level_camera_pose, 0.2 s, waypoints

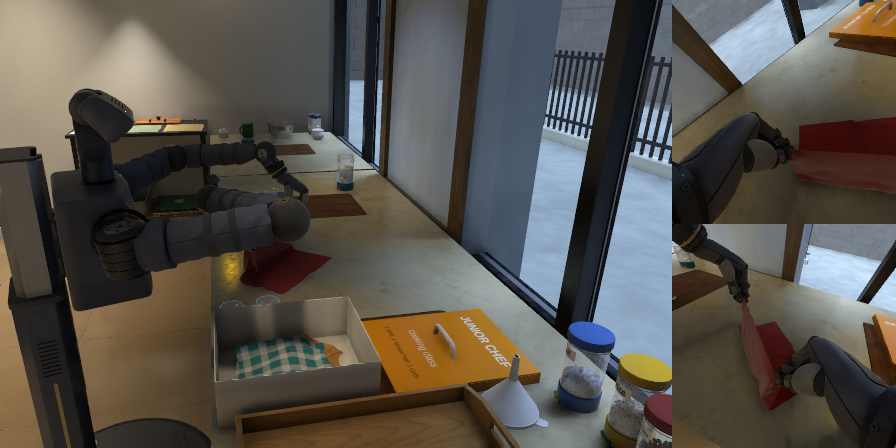R -243 572 1363, -14 88 45, 96 1 29, 0, tips 12 46 125, 22 50 126, 4 51 127, -12 47 122, -28 49 109. L -126 569 1592, -3 98 -20, -100 -3 2, 0, tips 16 -48 124, 22 -56 127, 4 -45 125, -13 -47 122, -28 -48 110. Base. Camera 707, 1 35 94, 100 -1 0
R439643591486588545596501529000t500500500i500500500m500500500r500500500l500500500 L469642648497598480400497502000t500500500i500500500m500500500r500500500l500500500 B500500500

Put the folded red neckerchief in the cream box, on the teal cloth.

R442646589485589544596502528000t504517494i498492496m501493496l500501500 L472645646494598480400494502000t501485494i498514495m500503498r500499500l500499500
